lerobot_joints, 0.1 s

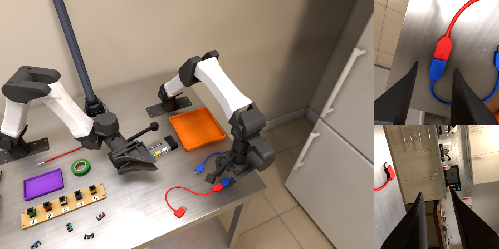R joints 60 32 127 -69 135 89, 402 115 937, 96 27 -1, 0 3 100, 36. L joints -7 43 62 77 89 94, 510 310 870, -3 -2 -100, -98 -20 3, 47. Camera 871 10 1601, -63 29 -72, 42 91 0
{"right_j1.pos": 59.9, "right_j2.pos": 32.4, "right_j3.pos": 126.9, "right_j4.pos": -68.7, "right_j5.pos": 134.5, "right_j6.pos": 89.0, "right_grip.pos": 47, "left_j1.pos": -7.1, "left_j2.pos": 42.8, "left_j3.pos": 62.1, "left_j4.pos": 76.7, "left_j5.pos": 89.2, "left_j6.pos": 94.2, "left_grip.pos": 63}

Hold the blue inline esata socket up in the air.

{"right_j1.pos": 59.9, "right_j2.pos": 32.4, "right_j3.pos": 126.8, "right_j4.pos": -68.7, "right_j5.pos": 134.5, "right_j6.pos": 89.0, "right_grip.pos": 47, "left_j1.pos": -7.1, "left_j2.pos": 42.8, "left_j3.pos": 63.0, "left_j4.pos": 76.0, "left_j5.pos": 89.2, "left_j6.pos": 93.7, "left_grip.pos": 57}
